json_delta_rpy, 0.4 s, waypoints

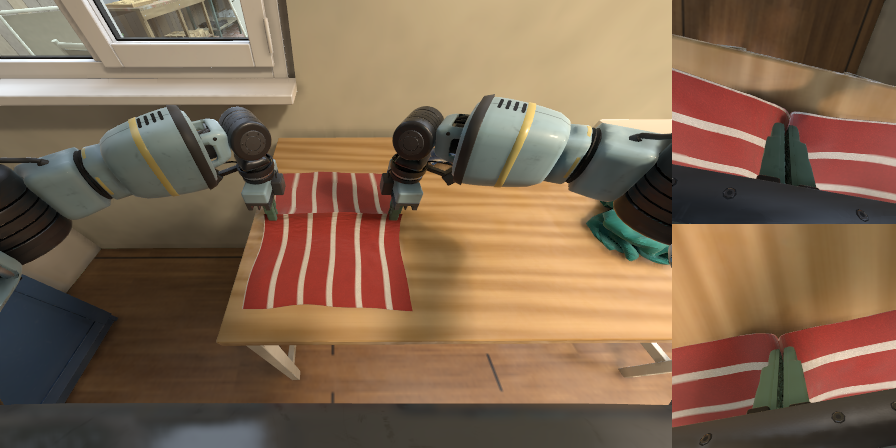R 581 -140 846, 2 1 -100, -100 -1 -2, 2. L 582 156 844, 2 -1 -100, 100 0 2, 2. Base. Head 0 50. Camera 210 0 1248, 64 0 -76, 0 -100 0

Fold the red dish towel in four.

{"right": {"position": {"x": 1.5, "y": 0.2, "z": 41.1}, "rotation": {"roll": 0.0, "pitch": -1.2, "yaw": -0.5}, "grip": 0.00}, "left": {"position": {"x": -0.1, "y": 0.4, "z": 41.3}, "rotation": {"roll": 0.5, "pitch": -1.4, "yaw": 0.0}, "grip": 0.00}, "base": {"forward": 0.1, "left": 0.1, "turn_left": 0.0}}
